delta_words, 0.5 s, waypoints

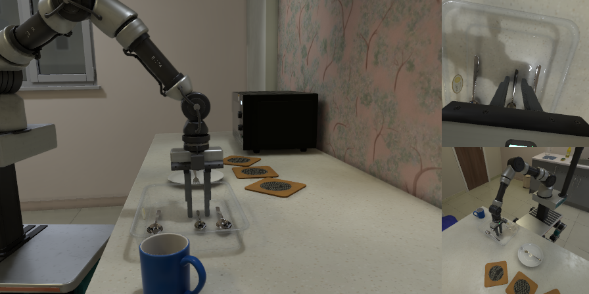R -64 331 843, 0 100 0, 99 0 12, 32. Camera 349, 0 19 98, 100 2 0

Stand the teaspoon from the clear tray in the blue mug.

R right 0 close 32
